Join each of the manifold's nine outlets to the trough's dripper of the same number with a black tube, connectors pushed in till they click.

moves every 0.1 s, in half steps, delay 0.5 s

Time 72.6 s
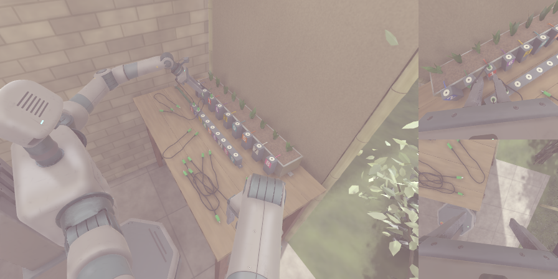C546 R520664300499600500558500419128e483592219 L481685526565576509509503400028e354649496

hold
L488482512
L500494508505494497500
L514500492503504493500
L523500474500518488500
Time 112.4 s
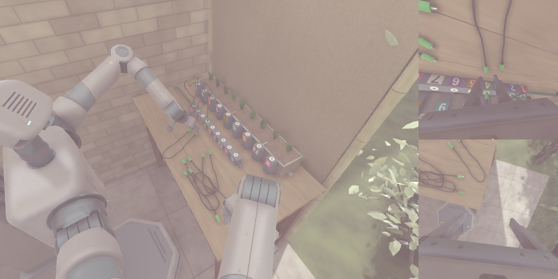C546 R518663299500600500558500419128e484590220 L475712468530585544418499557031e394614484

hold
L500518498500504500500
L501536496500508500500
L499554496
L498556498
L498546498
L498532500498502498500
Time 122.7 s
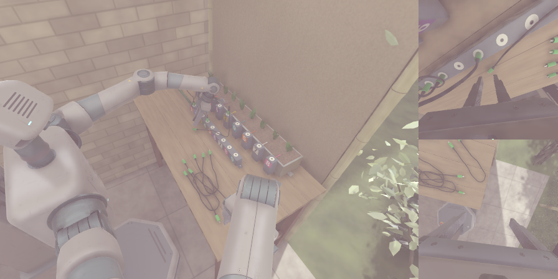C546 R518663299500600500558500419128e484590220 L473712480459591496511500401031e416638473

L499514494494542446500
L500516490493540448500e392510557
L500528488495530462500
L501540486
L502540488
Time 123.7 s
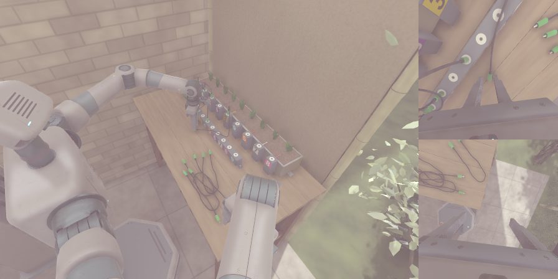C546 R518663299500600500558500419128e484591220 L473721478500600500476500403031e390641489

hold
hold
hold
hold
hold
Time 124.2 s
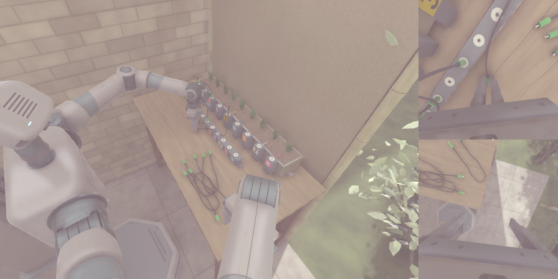C546 R518663299500600500558500419128e484591220 L474722477500600500475500403012e390642488

hold
L498498500
hold
hold
hold
L498498500500500500514
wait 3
L498500502502500502500
L498504502504500513500
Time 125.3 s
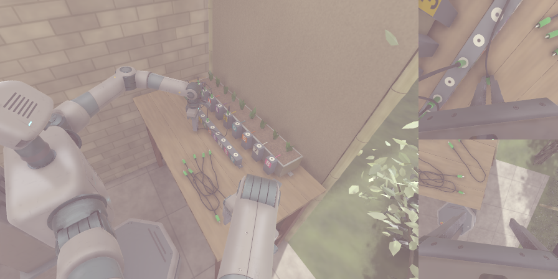C546 R518663299500600500558500419128e484591220 L474722477500600500475500403012e390642488

L498506502506500523500
L498506500508500532500
L500504500510500532500
L498502500508500524500
hold
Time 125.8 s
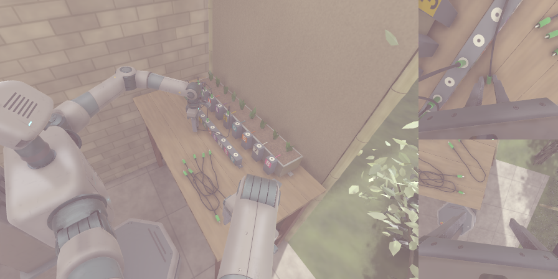C546 R518663299500600500558500419128e484591220 L474722478499600500475500403026e391642488

L496498501
hold
hold
L498498500500500500474
hold
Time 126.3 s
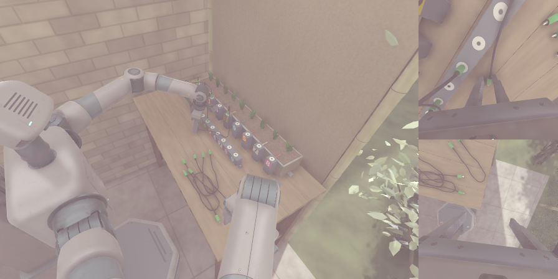C546 R518663299500600500558500419128e484591220 L474724478481598505475500403026e403641482

hold
hold
hold
hold
hold
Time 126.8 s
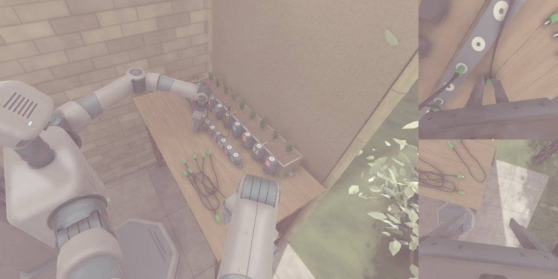C546 R518663299500600500558500419128e484591220 L474724478480598505475500403013e404641482

hold
L500498500
hold
hold
hold
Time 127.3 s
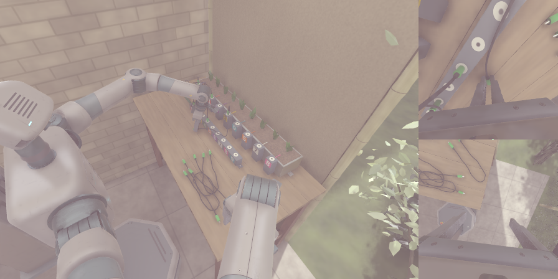C546 R518663299500600500558500419128e484591220 L474724478480598505475500403013e404641482

hold
L498490500
L498476502500498498500
L499454504501496484500
L502434509502490466500
L507418516501484439500
L512412525497480416500
L521418541494478399500
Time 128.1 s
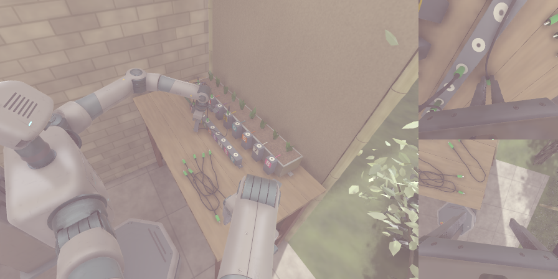C546 R518663299500600500558500419128e484591220 L474723477480598505475500403013e404641482

L529428554490478390500
L539450566486480388500
L543470575484482389500
L539490574484484401500e358584506
L532502569483488417500e399574497
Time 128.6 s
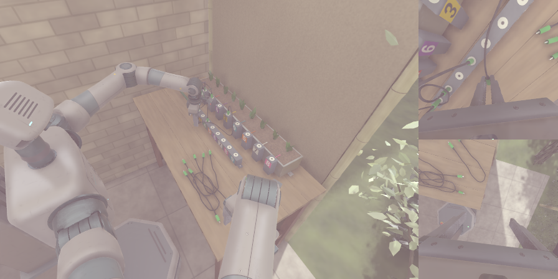C546 R518663299500600500558500419128e484591220 L476711480511599507485508402013e381637492

L523508551488492443500
L516510535492496466500
L508508520
hold
hold
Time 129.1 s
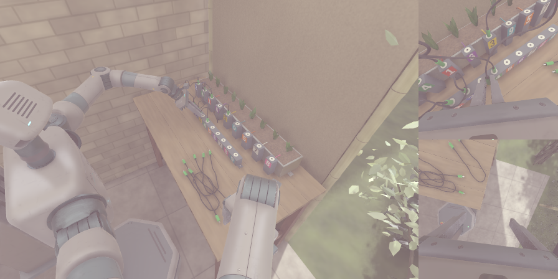C546 R518663299500600500558500419128e484591220 L484703493572570506504505400013e349650496

hold
hold
hold
hold
hold
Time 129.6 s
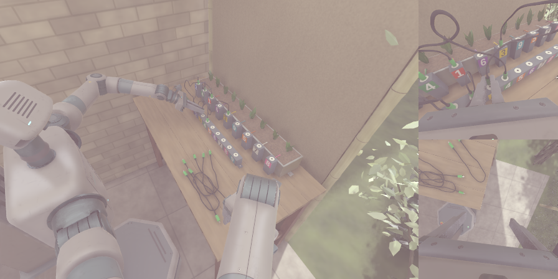C546 R518663299500600500558500419128e484591221 L486705499584554505507499400013e345654495

L500498498
hold
hold
L498498498
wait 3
L497504495
L497510493
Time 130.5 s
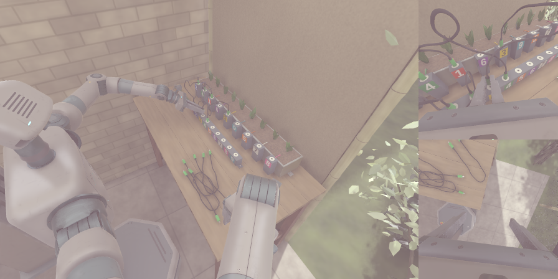C546 R518663299500600500558500419128e484591221 L486705499584554505507500400013e346654495

L497514493
L497518495500498500500
L496522497500492502500
L496526499499482504500
L496522499501478504500
L496522499499476504500
L494522499
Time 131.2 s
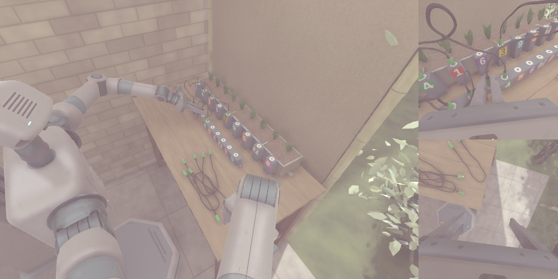C546 R518663299500600500558500419128e484591221 L486707499584554506507500400013e346656495

L494522499497490506500
hold
hold
hold
hold
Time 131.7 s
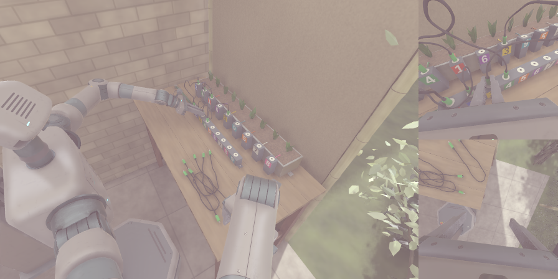C546 R518663299500600500558500419128e484590221 L486709499583554517519501402013e346662494

L492526499497498507500
L492534499497494507500
L492542499496486509500
L490550498496480511500
L490552498495474513500e528526493
L491554496495472513500
L491554496493472513500
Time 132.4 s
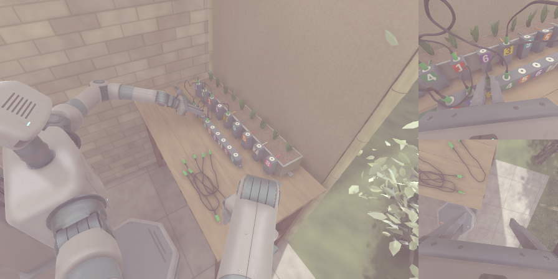C546 R518663299500600500558500419128e484590221 L486709499582554518521500402013e347663494

L491548496493474513500
hold
hold
L491548496492494513500
hold
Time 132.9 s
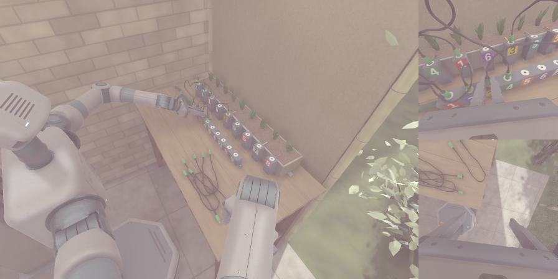C546 R518663298500600500558500419128e485590221 L486710499579554530535501406013e350668492

hold
hold
L493534497494500509500
L494522499497500506500
L496508499497500504500
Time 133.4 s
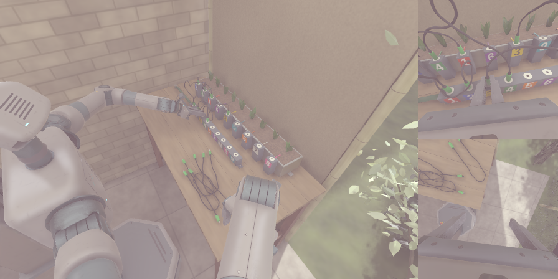C546 R517663298500600500558500419128e485590221 L486710499575554537544501410013e352670492

L498496502500500500518
L498494502
hold
hold
L496492497
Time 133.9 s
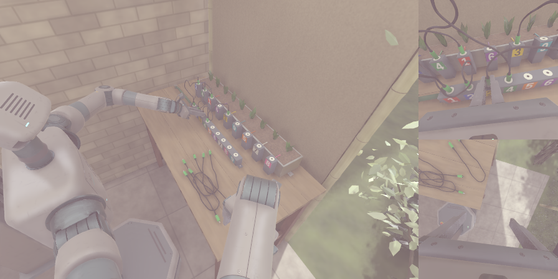C546 R518663299500600500558500419128e485590221 L486710499575554537544500410013e352670492

L494490497
L491484494
L481466490
L473448483e484470509
L463426471
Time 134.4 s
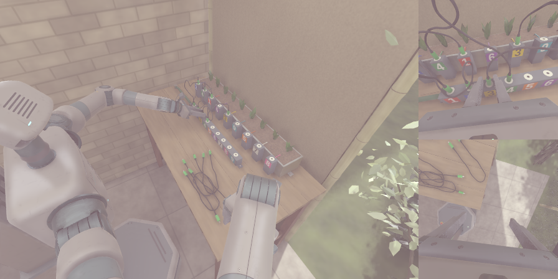C546 R518663299500600500558500419128e484591221 L486710499575554537544501410031e352670492

L457410457
L454396441505504505500
L457392425512508510500
L465398406528516526500e547438511
L476410388543524541500e592428507
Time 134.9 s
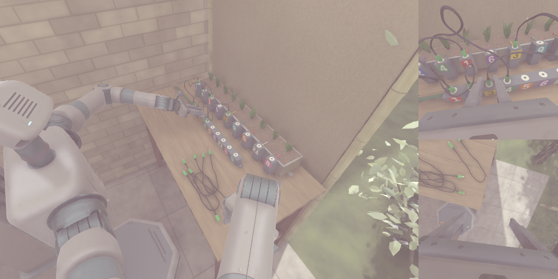C546 R518663299500600500558500419128e484591221 L483703497575554537544501410031e350666493

L489430372556534559500e643414498
L503450364566542573500e685404482
L514474358568548584500
L524496358567552590500
L534518360562556595500e725386408
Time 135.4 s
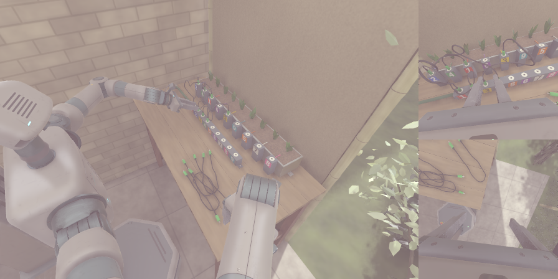C546 R517663299500600500558500419128e484590221 L476684482572557539538514408031e353656495

L541538365555560596500e706366390
L545558378547562598500e688380374
L545576392541564599500e668398362
L543590410530566599500e648442363
L542598428524568598500
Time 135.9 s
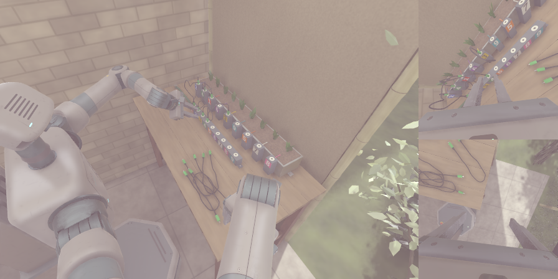C546 R518663299500600500558500419128e484591221 L480679456550573547489559420031e391638488

L536598448515568594500
L529594465510566587500
L522580480505556572500
L514566490500546553500
L509548498500530533500
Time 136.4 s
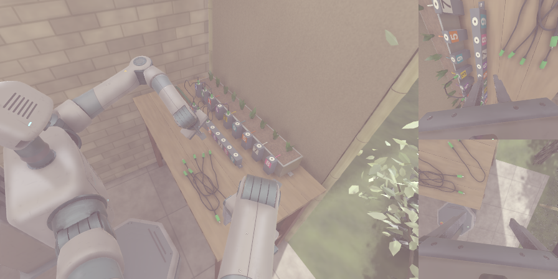C546 R518663299500600500558500419128e484590221 L490694435518583553423545455031e424620464

L504532501499516516500
L502518500
L500508500
hold
hold
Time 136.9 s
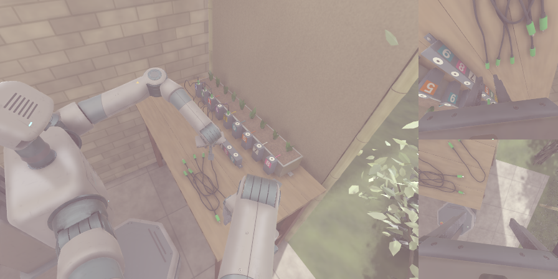C546 R518663299500600500558500419128e484590221 L495709431496585553401503489031e437627451

hold
hold
hold
L498498502
L495498503
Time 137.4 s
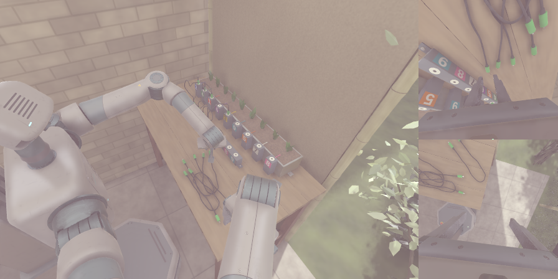C546 R518663299500600500558500419128e484590221 L495712431496585553400500492031e438628450

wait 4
L498516500
L498536500
L496552499
L496556499
L496546499
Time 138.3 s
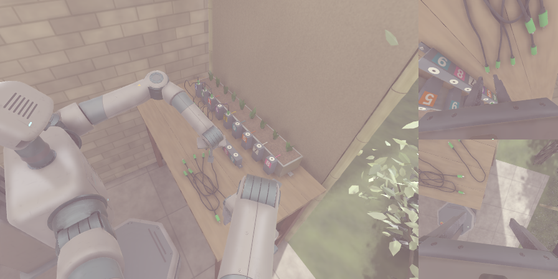C546 R518663299500600500558500419128e484590221 L495712431496585553400500491031e438628450

L498532500
hold
L498506500
hold
L498500500500498500470
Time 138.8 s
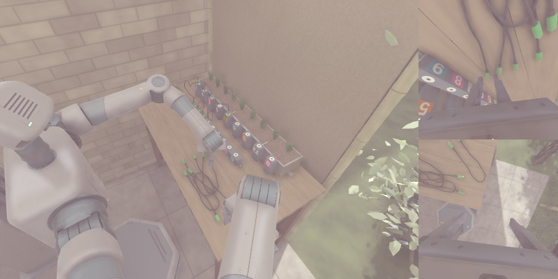C546 R518663299500600500558500419128e484590221 L495720431495585553400500491031e438634449

hold
hold
hold
hold
hold
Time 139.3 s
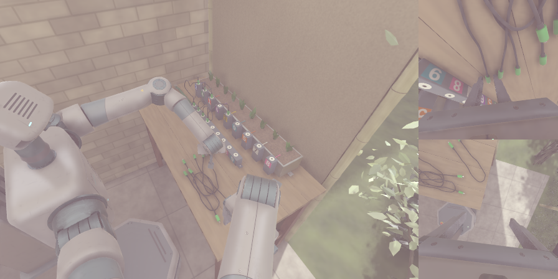C546 R518663299500600500558500419128e484590221 L495723431495585553400500491019e439635449

L496494499
L496488499
L498474500499498496500
L500462500498494489500
L505448497495484475500
L509438496490472455500
L516434491482460436500
L525432488474452420500
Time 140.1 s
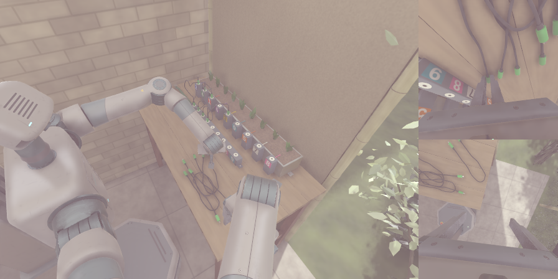C546 R518663299500600500558500419128e484590221 L495722431495585553400500490013e439635449

L536438482464448412500
L545446478456448408500
L553456475445448410500
L560466473439450413500
L566476474430452416500
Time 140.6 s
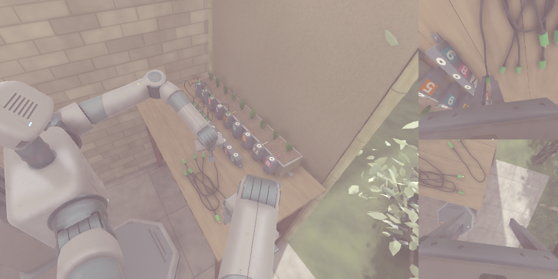C546 R518663299500600500558500419128e484590221 L498711430512587548408528472013e432629457

L570484474425454421500
L570494476418456426500
L569500478413460431500
L564506483414464439500e434648518
L557508488420470448500e440638505
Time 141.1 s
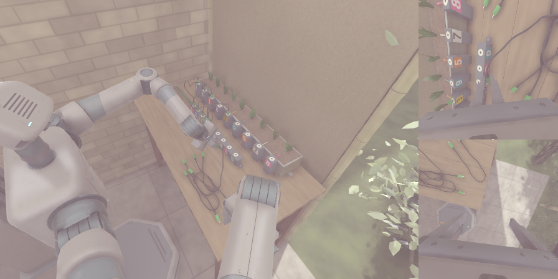C546 R518663299500600500558500419128e484590221 L508703425550581530452554431013e420637470

L548510493438478462500e458608494
L538510493456486475500e476580489
L527508495474492485500e490548488
L519506497
hold
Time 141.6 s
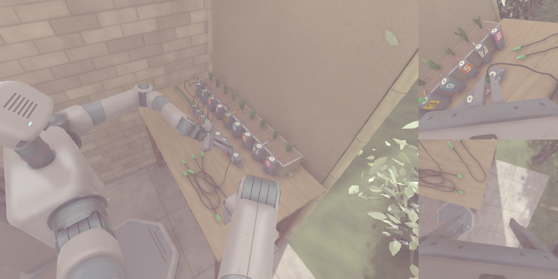C546 R518663299500600500558500419128e484590221 L522703421578562508494519402013e408663475

hold
hold
hold
L496504497
L497512493
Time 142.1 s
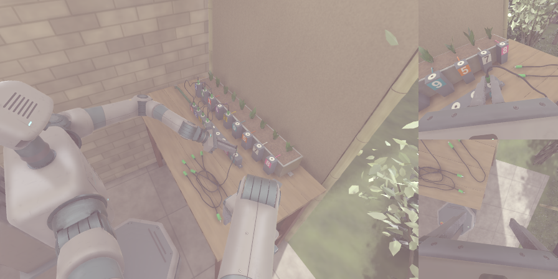C546 R518663299500600500558500419128e484590221 L528705421585553501502500400013e405673474

L497518493
L497520495
L496520499500508502500
L496524499499516504500
L494530501500524508500
L494540501500528510500
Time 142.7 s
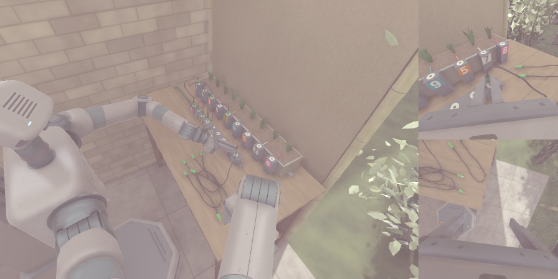C546 R518663299500600500558500419128e484590221 L528706420585553501502500400013e405675473

L494546501500530512500
L494550501501528514500e499458518
L492552500501528514500e505452515
L492550500501528514500
L492550500501526514500
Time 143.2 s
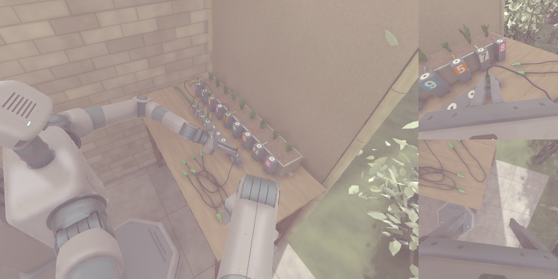C546 R517663299500600500558500419128e484590221 L528709420584553494493500400013e403674475

L492550500503524515500
L492548500504518513500
L492546500504510513500
hold
hold
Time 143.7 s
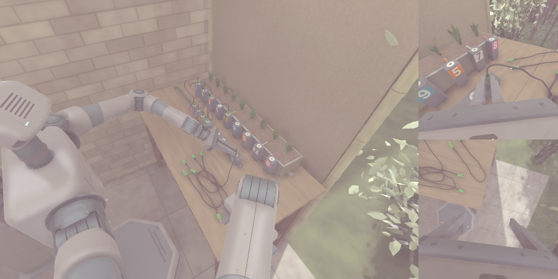C546 R517663299500600500558500419128e485590221 L528710420581554478474500403013e401665479

hold
hold
L494532501502500511500
L494520501501500506500
L495506503501500504500
